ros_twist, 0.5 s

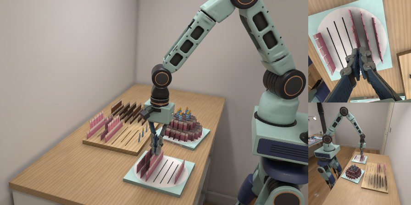R 430 179 99, 0 -1 -100, 100 -9 0, 1. Base. Camera 206 1111 669, 23 -90 -37, -96 -28 6

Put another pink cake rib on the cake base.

twist: {linear: {x: 0.007, y: -0.004, z: 0.033}, angular: {x: 0.00, y: 0.00, z: 0.00}}
gripper: {position: 0.010}
cmd_vel: {linear: {x: 0.000, y: 0.000}, angular: {z: 0.000}}
